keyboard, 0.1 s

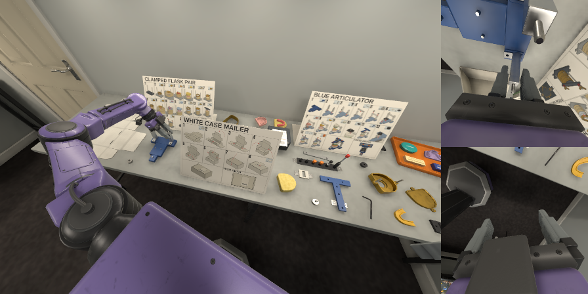R 520 420 34, 0 100 0, 96 0 27, 94. L -287 595 555, 47 88 -11, 23 0 97, 27. Base. Head 29 52. Camera 674, 0 79 62, 100 0 0

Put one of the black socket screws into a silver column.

L> r4
